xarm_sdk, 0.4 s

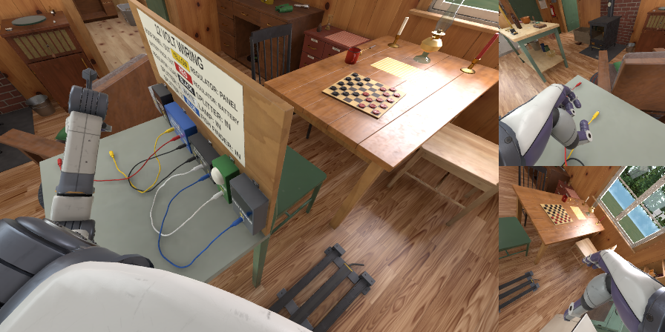R 431 -489 559, 0 0 -100, 100 0 0, 96, tips 15 -12 123, 21 106 124, 4 106 125, -13 107 122, -28 104 102. L 397 702 163, 41 23 -88, 52 -85 2, 15, tips 18 -26 106, 17 -69 107, 6 -44 74, -10 -40 66, -21 -39 60. Base. Head 24 50. Camera 122 31 620, 58 26 -77, 41 -91 0
right.set_servo_cartesian([430.6, -489.3, 558.5, -179.9, 0.0, 89.9])
right.set_gripper_position(850)
right.move_thumb(14.9, -12.0, 123.1)
right.move_index(21.1, 105.7, 124.2)
right.move_middle(3.9, 106.3, 125.3)
right.move_ring(-12.5, 106.7, 121.6)
right.move_little(-28.1, 104.4, 102.2)
left.set_servo_cartesian([397.3, 701.7, 163.3, 178.5, -28.0, 32.3])
left.set_gripper_position(134)
left.move_thumb(17.5, -26.0, 106.0)
left.move_index(17.2, -68.6, 107.2)
left.move_middle(5.9, -43.6, 73.7)
left.move_ring(-9.6, -40.0, 66.2)
left.move_little(-21.0, -38.7, 59.7)
base.move(0.0, 0.0, 0.0)
head.move(24.1, 50.3)

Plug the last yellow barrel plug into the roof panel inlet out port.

right.set_servo_cartesian([428.5, -488.6, 559.5, -180.0, 0.0, 89.9])
left.set_servo_cartesian([395.8, 702.2, 163.6, 178.4, -28.1, 32.4])
left.set_gripper_position(138)
left.move_thumb(18.2, -26.8, 105.8)
left.move_index(17.2, -68.4, 107.1)
left.move_middle(5.8, -43.6, 73.8)
left.move_ring(-9.6, -39.7, 66.2)
left.move_little(-20.7, -38.7, 59.8)
base.move(51.8, -30.1, 0.0)
head.move(24.2, 50.3)
